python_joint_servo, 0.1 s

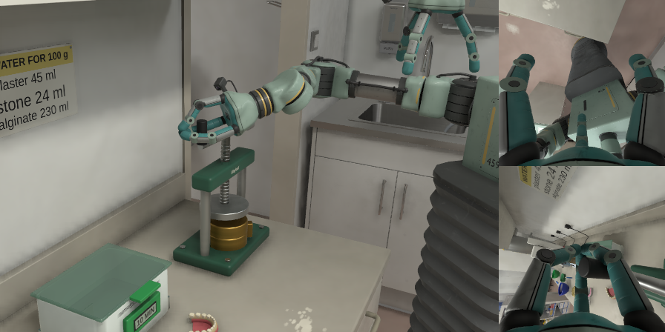R joints 93 46 -87 104 45 -69 -88, 718 -232 324, 95 4 -29, -29 -2 -96, 0, tips 0 -10 146, 7 2 146, -7 2 147. L joints 140 5 -83 84 -87 129 -48, 309 -49 485, 0 0 -100, 0 -100 0, 142, tips 0 82 147, 71 -41 147, -71 -41 147. Torso joints 442. Camera 950 768 643, -32 -88 -36, -94 33 4
right.servo_j([1.625, 0.803, -1.520, 1.810, 0.786, -1.203, -1.528])
right.gripper.move(0.000)
right.move_thumb(0.000, -0.010, 0.146)
right.move_index(0.007, 0.002, 0.146)
right.move_middle(-0.007, 0.002, 0.147)
left.servo_j([2.442, 0.085, -1.455, 1.461, -1.514, 2.247, -0.842])
left.gripper.move(0.142)
left.move_thumb(0.000, 0.082, 0.147)
left.move_index(0.071, -0.041, 0.147)
left.move_middle(-0.071, -0.041, 0.147)
torso.move(0.442)

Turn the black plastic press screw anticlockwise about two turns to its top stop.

right.servo_j([1.628, 0.849, -1.502, 2.120, 0.864, -1.519, -1.304])
right.move_thumb(0.000, -0.007, 0.145)
right.move_index(0.003, 0.000, 0.144)
right.move_middle(-0.001, 0.002, 0.145)
left.servo_j([2.442, 0.081, -1.456, 1.457, -1.515, 2.247, -0.843])
